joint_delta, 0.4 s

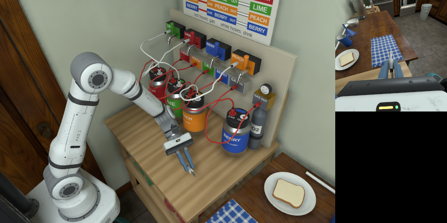R joints 21 27 124 -66 66 -31, 370 -316 177, -41 -73 -54, -86 50 -3, 14. Torso joints 491. Base. Camera -83 -614 966, 57 47 -67, 56 -82 -9

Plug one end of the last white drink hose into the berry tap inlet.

R418377471642675446486 B500500500
